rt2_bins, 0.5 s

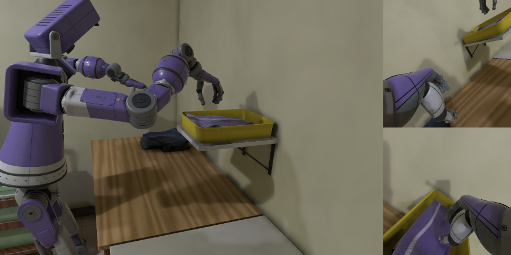R 601 -135 493, 13 0 -99, 99 0 13, 33, tips 15 23 124, 21 71 126, 4 71 125, -13 72 122. L 424 354 391, 25 -7 -97, -93 25 -26, 52, tips 15 -13 125, 21 -80 125, 4 -81 125, -13 -80 122. Base. Camera 134 -1157 731, 34 89 -30, 94 -35 4

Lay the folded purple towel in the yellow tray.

0 110 125 144 128 124 128 142 128 123 128 128 133 128 128 133 128 129 133 128 128 128 128 128 128 128 96 128 132 128 128 123 128 128 124 128 128 124 128 128 128 128
